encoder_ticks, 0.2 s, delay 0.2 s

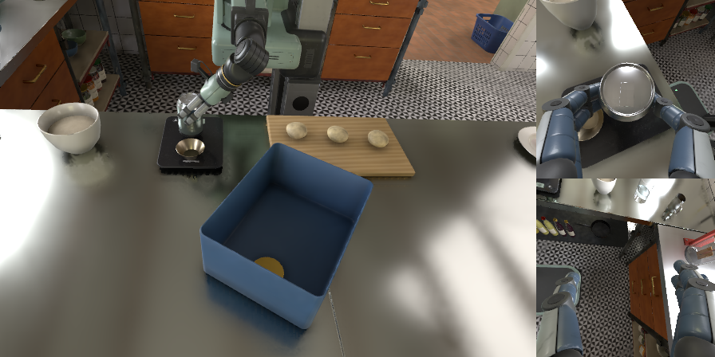R joints -2 114 38 36 -94 5, 528 -8 1222, 24 60 -76, 95 1 31, 126, tips 0 -75 146, 12 74 147, -12 74 147. L joints 90 85 6 37 -101 -22, 196 532 1004, 59 -26 -76, -41 -91 -1, 59, tips 0 39 145, 12 -37 147, -12 -36 146. Torso joints 715. Camera 108 1278 1523, -13 -68 -72, -99 9 9
2024,3341,38,2460,983,2101,126,0,-75,146,12,74,147,-12,74,147,3068,3021,6,2470,895,1801,59,0,39,145,12,-37,147,-12,-36,146,715

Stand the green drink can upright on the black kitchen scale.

2024,3341,38,2459,983,2101,126,0,-75,146,12,74,147,-12,74,147,3068,3008,9,2466,905,1797,44,0,28,144,12,-28,146,-12,-27,145,715
